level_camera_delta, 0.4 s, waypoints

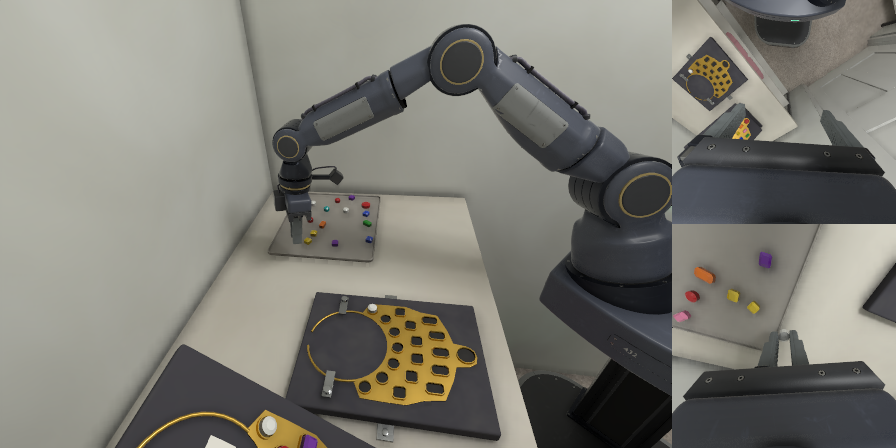R -113 450 613, -10 100 -2, 27 0 -96, 16. L 361 52 107, 0 100 0, 64 0 -77, 110. Base. Camera 518, -3 57 82, 100 5 0

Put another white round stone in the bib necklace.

R553485366500484500485 L500500500500500500500 B500500500
